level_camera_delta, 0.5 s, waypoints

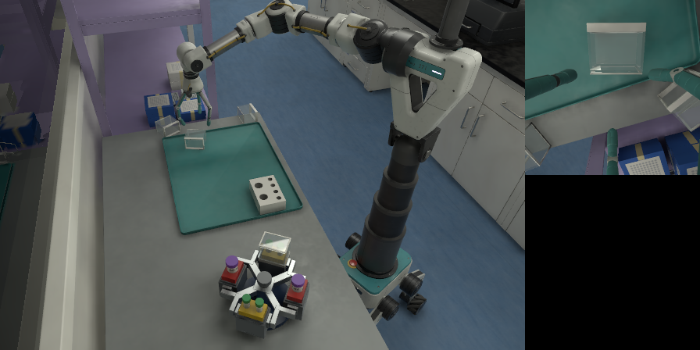R -268 960 1432, 1 100 1, -84 1 54, 105, tips 0 -58 199, 51 30 199, -51 29 199. Base. Camera 1054, 1 66 75, 100 -1 0

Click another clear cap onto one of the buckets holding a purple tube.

R494560496499499502501t500500500i500500500m500500500 B500500500
